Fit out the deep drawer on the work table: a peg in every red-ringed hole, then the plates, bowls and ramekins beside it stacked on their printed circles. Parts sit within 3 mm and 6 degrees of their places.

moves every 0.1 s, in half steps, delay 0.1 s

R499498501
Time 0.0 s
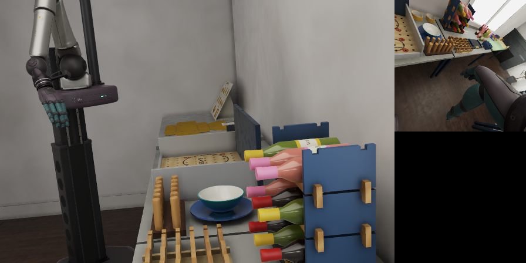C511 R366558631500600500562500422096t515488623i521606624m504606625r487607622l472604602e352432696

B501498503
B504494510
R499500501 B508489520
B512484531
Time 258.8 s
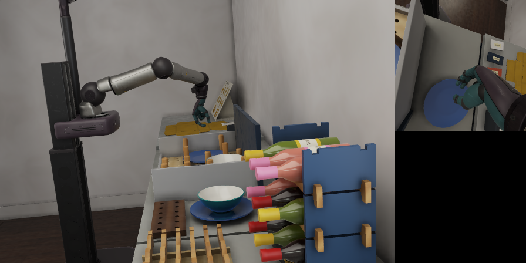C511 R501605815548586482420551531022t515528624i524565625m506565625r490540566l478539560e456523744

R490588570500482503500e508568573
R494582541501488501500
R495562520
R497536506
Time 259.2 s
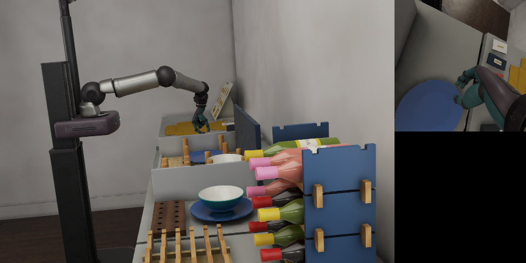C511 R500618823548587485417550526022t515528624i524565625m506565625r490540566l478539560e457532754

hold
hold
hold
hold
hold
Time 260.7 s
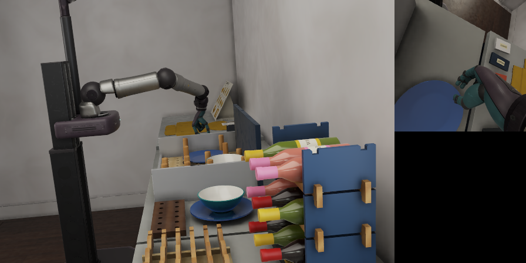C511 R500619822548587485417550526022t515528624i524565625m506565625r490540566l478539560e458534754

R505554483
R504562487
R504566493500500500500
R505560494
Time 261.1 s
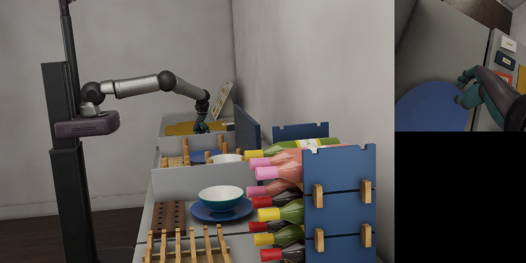C511 R501629820548587485417550526022t515528624i524565625m506565625r490540566l478539560e458539754

R515542492
R520524491e500530508
R517508491
hold
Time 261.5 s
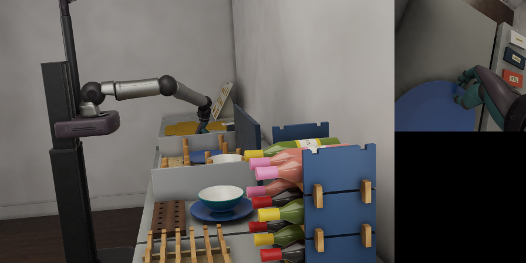C511 R504635819548587485417550526022t515528624i524565625m506565625r490540566l478539560e458544755

R503498497
hold
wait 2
Rt500505500i500495500m500495500
hold
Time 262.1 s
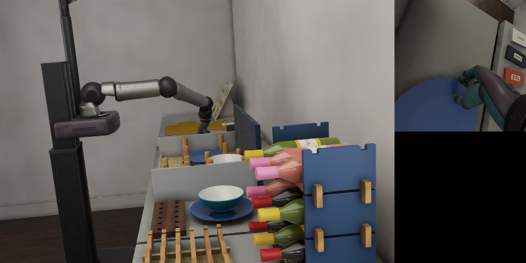C511 R505635819548587485417550526022t515528624i524565625m506565625r490540566l478539560e458544755

Ri500499500m500494500
Rt500504500i500501499m500500499
Rt500504500
Ri500501500
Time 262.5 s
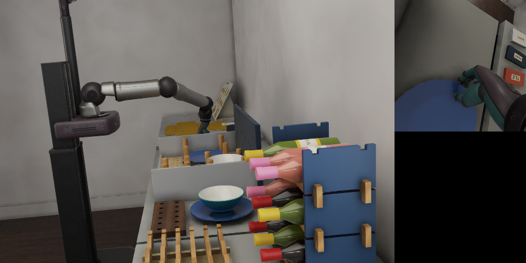C511 R505635819548587485417550526013t515535624i524564625m506563625r490540566l478539560e458544755

Rt500504500i500501500
Rt500504500i500501500
R499498499t500504500i500501500
Rt500504500
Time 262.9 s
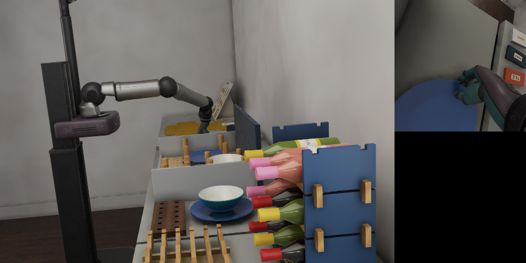C511 R505635819548587485417550526010t515539624i524565625m506563625r490540566l478539560e458544755

Rt500504500
Rt500503499i500499500m500498499
Rt501512495i499494499m500493498r500500498l501501498
Rt503521490i498489497m499488495r500500497
Rt503522489i498489496m499487494r500500497l501500497
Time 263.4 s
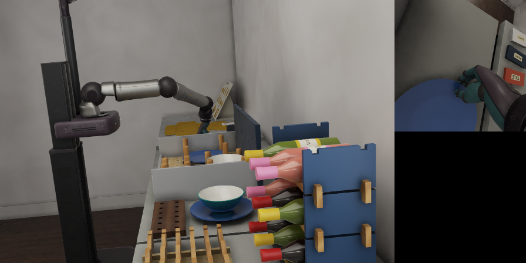C511 R505635819548587485417550526004t515544623i524563625m506562625r490540565l479539558e458544755

R499496499i498489496m499487494r500500497l500500497
Rr500500497
R500496497t503519491m500487494r500500497l500500498
R500498497r500500497l501501498
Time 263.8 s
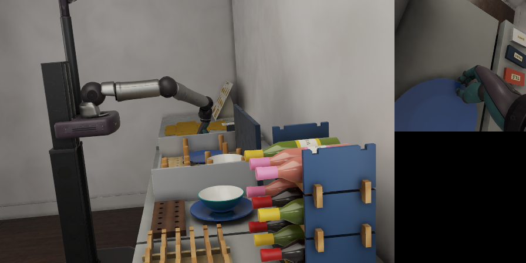C511 R505635819548586485418550526001t515546622i523562624m505561625r490540561l479540555e458544755

R500498497500500500500
R499498499499500499500r500501497l500501498
R499496499500500497500
R496496499498500496500
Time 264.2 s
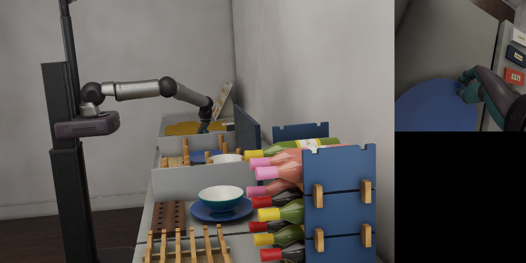C511 R505635819549586485418551525001t515546622i523562624m506561625r490541557l479541552e458544756

R497496497r499501499l500501499
R494494497498500493500
R493492499497500489500
R492488500495500479500i499490497m499487494r500501499l500500499
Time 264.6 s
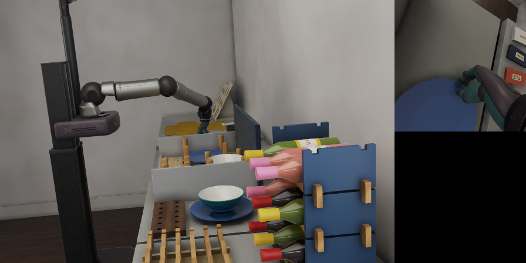C511 R505634819551584484420554525001t515545622i523562624m506561625r490542557l478542552e458542755

R487484502491500469500
R487480502489500462500
R487478502486500457500e489444523
R490478502486500454500e487448532
